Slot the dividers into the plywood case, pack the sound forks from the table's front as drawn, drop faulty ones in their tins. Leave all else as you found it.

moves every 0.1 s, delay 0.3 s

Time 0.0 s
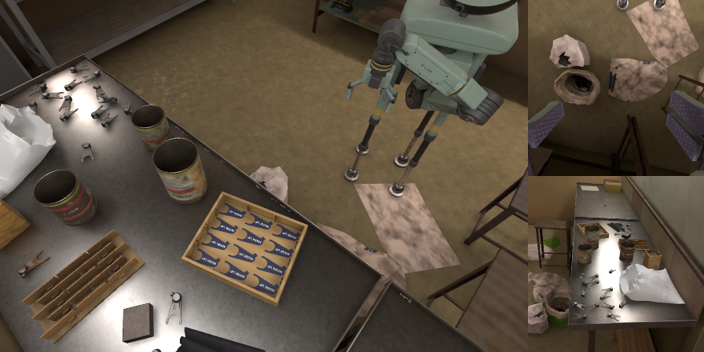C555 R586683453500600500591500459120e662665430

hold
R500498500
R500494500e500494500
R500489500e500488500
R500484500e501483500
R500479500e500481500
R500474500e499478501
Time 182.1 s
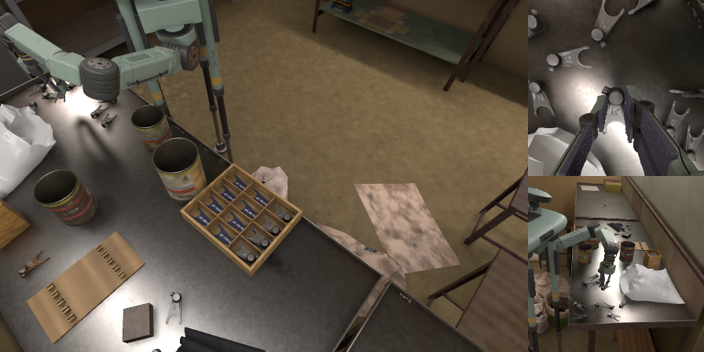C555 R307688481501599513598497517020e385639430

R536501456498473496500e544502492
R535500457498474496500
R535499457497474496500
R535500457497473496500
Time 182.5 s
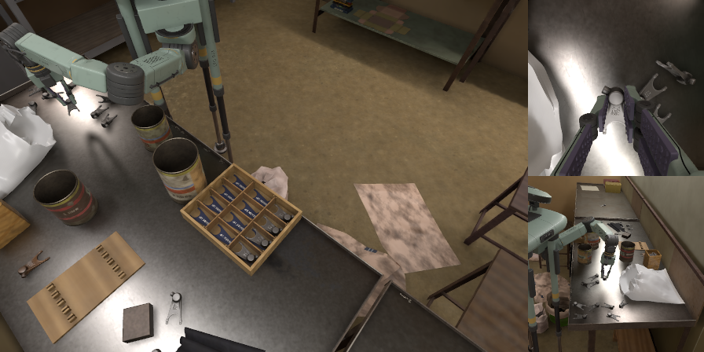C555 R322687462502599511583493555020e405639423

R536500457497473497500
R535500458497474497500
R535500458497474497500
R536500457497473497500
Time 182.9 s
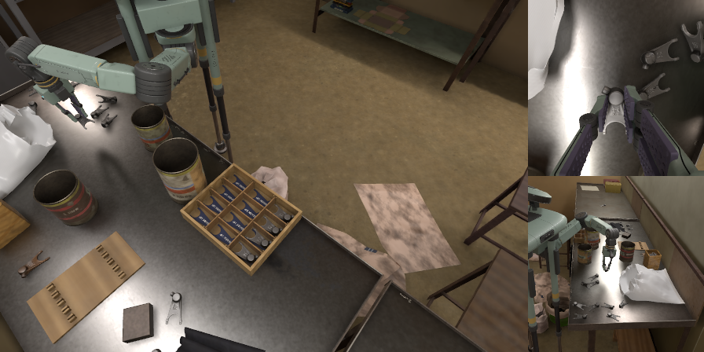C555 R338687443503600508553491584020e425636423

R536500457497473497500
R535499457497473497500
R534499458497474498500e522510503
R536500457497474498500e522513502
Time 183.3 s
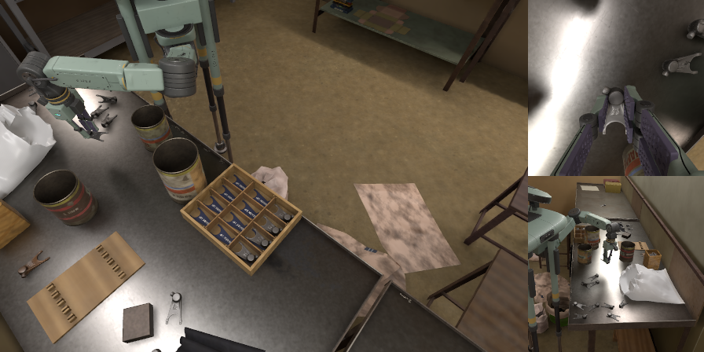C555 R353687425504600506516494599020e441634426

R536501457497474498500e519504506
R536500457496473498500
R534499457496473498500
R535500456496473499500
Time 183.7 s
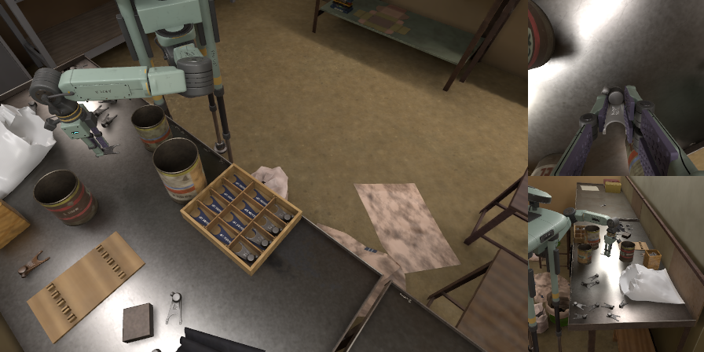C555 R369687406505600504476497597020e452636429

R536500457496473499500
R536500457496473499500
R535499457496473499500
R534499458496474499500
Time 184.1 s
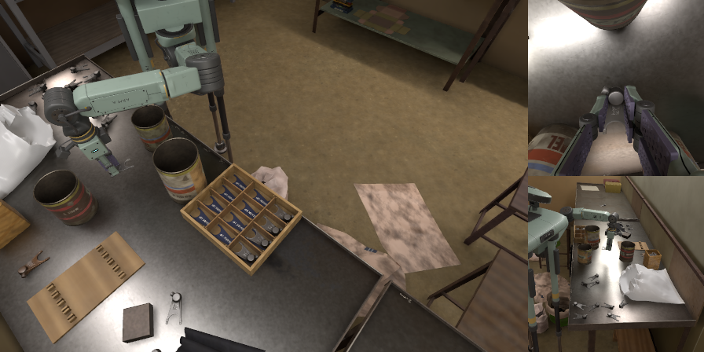C555 R384687387506600502439502579020e458635432

R536500457495473499500
R538500460495473499500
R541500463495473500500
R545500468495472500500
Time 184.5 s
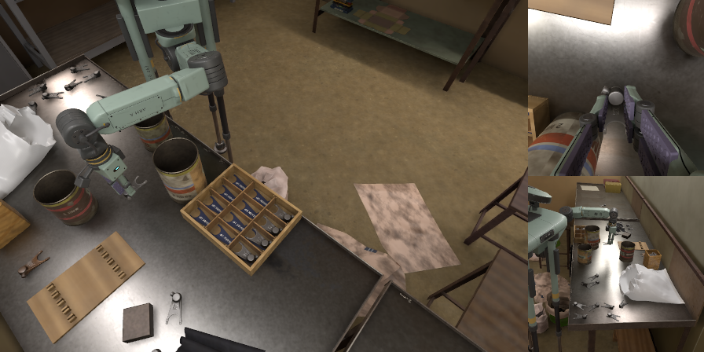C555 R400687368507600499412507548020e459635432

R547500473495472500500
R549499479495472500500
R553500484496472500500
R553500489496473501500
